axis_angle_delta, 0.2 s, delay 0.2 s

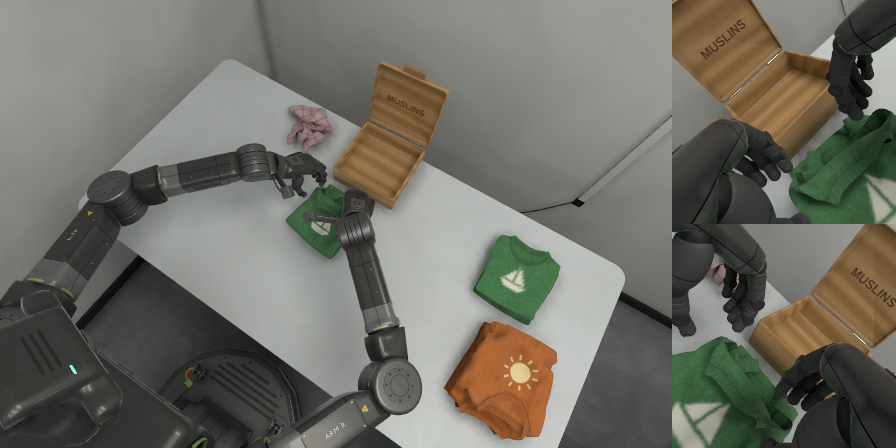R 663 -84 98, 3 16 -99, 94 34 8, 40, tips 15 19 124, 21 74 125, 4 75 125, -12 75 122, -27 77 109. L 684 38 97, 2 -16 -99, -94 34 -7, 40, tips 15 -20 124, 21 -74 125, 4 -75 125, -13 -75 122, -28 -76 110. Base. Camera 264 -312 1072, 34 22 -91, 53 -85 -1

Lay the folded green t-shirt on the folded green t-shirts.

right position: -7.0 1.1 -1.4; rotation: -0.06 0.38 -0.92 11.3; gripper: 4.4; thumb: 0.0 -0.2 0.0; index: 0.0 0.2 0.0; middle: 0.0 0.2 0.0; ring: 0.0 0.2 0.0; little: 0.0 0.2 0.0
left position: -6.8 0.9 -1.4; rotation: 0.15 0.29 -0.94 11.4; gripper: 4.4; thumb: 0.0 0.2 0.0; index: 0.0 -0.2 0.0; middle: 0.0 -0.2 0.0; ring: 0.0 -0.2 0.0; little: 0.0 -0.2 0.0
base: 0.0 0.0 0.0
